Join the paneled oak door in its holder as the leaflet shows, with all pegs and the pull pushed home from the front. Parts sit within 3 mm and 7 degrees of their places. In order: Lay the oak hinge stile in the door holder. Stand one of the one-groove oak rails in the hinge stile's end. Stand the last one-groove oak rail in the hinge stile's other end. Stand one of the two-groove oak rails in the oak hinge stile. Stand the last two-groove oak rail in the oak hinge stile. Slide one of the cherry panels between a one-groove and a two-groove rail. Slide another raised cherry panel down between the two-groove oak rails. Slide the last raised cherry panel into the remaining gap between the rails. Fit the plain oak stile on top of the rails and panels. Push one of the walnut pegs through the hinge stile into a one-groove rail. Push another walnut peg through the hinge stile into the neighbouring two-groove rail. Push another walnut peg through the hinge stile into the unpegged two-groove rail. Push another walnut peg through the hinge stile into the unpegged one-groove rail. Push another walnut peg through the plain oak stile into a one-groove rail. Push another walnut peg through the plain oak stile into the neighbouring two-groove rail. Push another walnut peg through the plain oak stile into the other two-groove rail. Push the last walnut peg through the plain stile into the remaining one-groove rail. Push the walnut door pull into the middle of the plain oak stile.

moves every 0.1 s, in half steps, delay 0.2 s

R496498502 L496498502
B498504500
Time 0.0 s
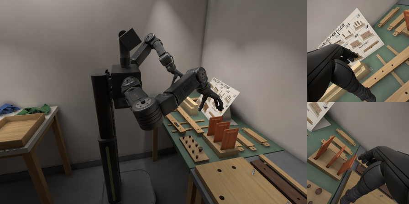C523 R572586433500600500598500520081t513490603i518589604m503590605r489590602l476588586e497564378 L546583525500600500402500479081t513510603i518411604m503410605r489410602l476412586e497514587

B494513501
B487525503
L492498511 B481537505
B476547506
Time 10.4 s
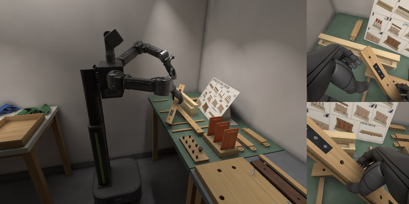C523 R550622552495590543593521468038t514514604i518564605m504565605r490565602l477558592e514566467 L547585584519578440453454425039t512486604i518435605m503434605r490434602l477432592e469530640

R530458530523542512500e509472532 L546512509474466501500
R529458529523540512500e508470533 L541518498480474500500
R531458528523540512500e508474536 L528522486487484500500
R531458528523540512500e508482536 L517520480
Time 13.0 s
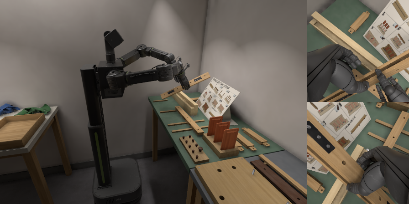C523 R570598571527562573535565432038t512514604i518564605m504564605r490565602l477558592e517553487 L559590584534565432473438427039t512486604i518435605m503434605r490434602l477432592e475536637

L499502494507502498500
L501506488514506495500
L506514479519508492500
L510522473522510491500
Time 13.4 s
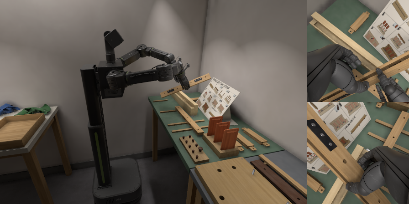C523 R570598571527562573534565432037t514515604i516565605m503564605r490564602l477558592e517553487 L559590583534567434472440425039t512486604i518435605m503434605r490434602l477432592e475536636

L514528468516508492500
Rt502533489l499501500 L514532468
L511530471
L507522480
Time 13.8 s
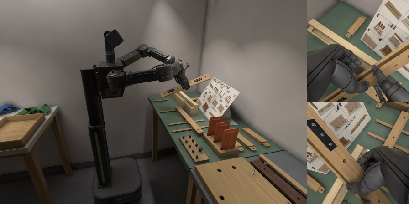C523 R570598571527562573534565432037t514515604i516565605m503564605r490564602l477558592e517553487 L562595578534571439466449421039t512486604i518435605m503434605r490434602l477432592e479536631

L502512487
hold
hold
Rt501533489i501478494 Lt500498501i500503500m500503500r500503500l500501500
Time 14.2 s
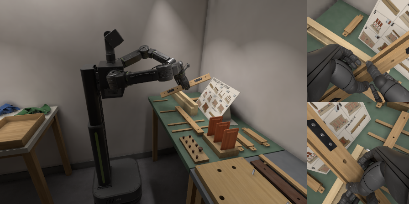C523 R570598571527562573534565432037t514515604i516565605m503564605r490564602l477559592e517553487 L563598576534571439466449421039t512486604i518435605m503434605r490434602l477432592e481538628

Lt500496501i500505500m500505500r500505500l500503500
Lt500495500i500505500r500505500
Lt500495500i500505500m500505500r500505500l500503500
Lt500495500i500505500m500505500r500505500l500503500
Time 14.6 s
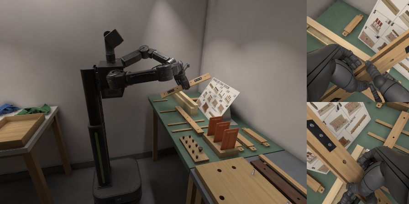C523 R571598571527562573534565432038t513514604i517565605m503564605r490564602l477559592e517553487 L563598576534571439465449421031t512483605i518439605m503439605r490438602l477434592e481538628

Li500505500m500505500r500505500l500503500
Lt500496500i500505500m500505500r500505500l500503500
Lt500495500i500501500m500505500r500505500l500504500
Lm500505500r500505500
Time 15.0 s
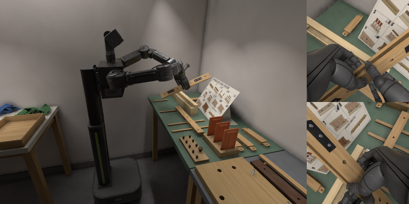C523 R570598571527562573534565432038t513514604i517565605m503564605r490564602l477559592e517553487 L563598576534571439465449421022t513478605i518444606m503444605r490444602l477437592e481538628

Lt500500499i500502500m500501500r500506500l500504500
Lt501490497i500507498m500503498r500502499l500509500
Lt502480493i500512496m500505497r500504499
Lt503473489i499514495m500507497r500505498
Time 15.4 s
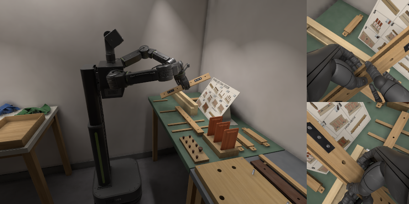C523 R570598571527562573535565432038t513514604i517565605m503564605r490564602l477559592e517553487 L563598576534571439465449421019t513477604i518445606m503446605r489447603l477443592e481538628

Lt503474490r501504499
Lr501505498l500501500
Li500514495
hold
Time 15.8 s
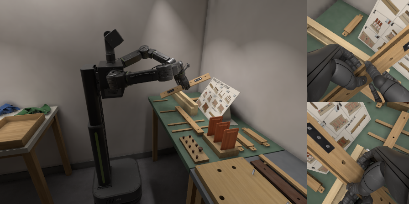C523 R570598571527562573534565432038t513514604i517565605m503564605r490564602l477559592e517553487 L563598576534571439465449421017t513475604i517446605m503446605r490447602l477449592e481538628

Lt502475490r500504499
hold
R496498499t500518496i500489498m500493498r500497500
Rt501500500i500500501m500499500r500499500
Rt500499500i500501500m500501500r500501500l500501500
